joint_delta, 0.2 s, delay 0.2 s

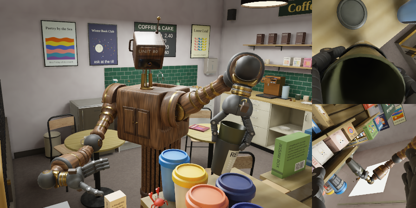R joints 52 -17 36 -97 110 25, 561 148 1190, -55 83 5, -74 -52 41, 126, tips 0 -76 145, 23 74 147, 0 74 147, -23 74 147. L joints -4 125 68 -46 88 -84, 480 635 1441, 23 -10 -97, 38 -91 18, 71, tips 0 43 145, 23 -37 146, 0 -45 146, -23 -40 146. Torso joints 885. Camera 1221 856 1726, -81 -54 -22, -56 83 1

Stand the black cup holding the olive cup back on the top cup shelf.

R498500505500501502500t500499500i500500500m500499500r500500500 L433510418432506455485t500475495i500514498m500515499r500516498
